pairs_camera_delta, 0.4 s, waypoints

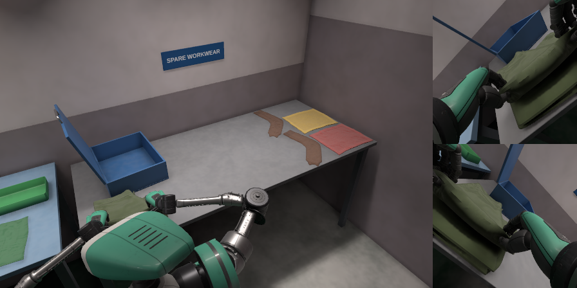R -279 290 1247, -14 65 75, -61 -65 45, 3, tips 17 41 123, 19 61 126, 3 57 126, -13 53 122, -27 53 109. L -458 346 1177, -8 62 78, 26 77 -58, 2, tips 17 -44 122, 21 -62 125, 5 -61 125, -13 -56 121, -27 -57 109. Base. Camera 1003, -4 -84 -55

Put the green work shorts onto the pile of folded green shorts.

R: position x=+9 y=+27 z=-3 rotation rx=-2.7 ry=+1.2 rz=-1.8 grip=-3 thumb thumb_x=+2 thumb_y=+27 thumb_z=-13 index index_x=+1 index_y=-20 index_z=-8 middle middle_x=+1 middle_y=-11 middle_z=-5 ring ring_x=+0 ring_y=-1 ring_z=+0 little little_x=+0 little_y=+0 little_z=+0 | L: position x=+10 y=+27 z=-3 rotation rx=-3.3 ry=+0.5 rz=-0.5 grip=-2 thumb thumb_x=+2 thumb_y=-23 thumb_z=-13 index index_x=-1 index_y=+16 index_z=-6 middle middle_x=+0 middle_y=+10 middle_z=-4 ring ring_x=+0 ring_y=+0 ring_z=+0 little little_x=+0 little_y=+1 little_z=+0 | base forward=+0 left=+0 turn_left=+0.0
